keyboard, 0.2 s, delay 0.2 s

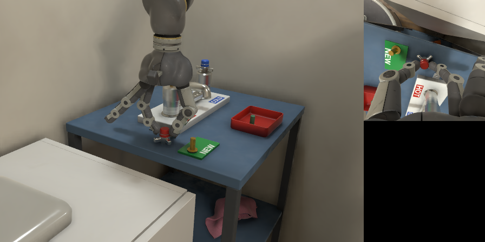R -24 328 758, 0 100 0, -95 0 30, 20, tips 0 -23 176, 30 123 158, 0 21 179, -30 125 157. Base. Camera 369, 2 38 92, 100 -4 0

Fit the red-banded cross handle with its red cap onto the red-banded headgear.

> r11 w1 x17 thumb 0 2 -1 index 0 -7 6 middle 0 -2 -2 ring 0 -4 2
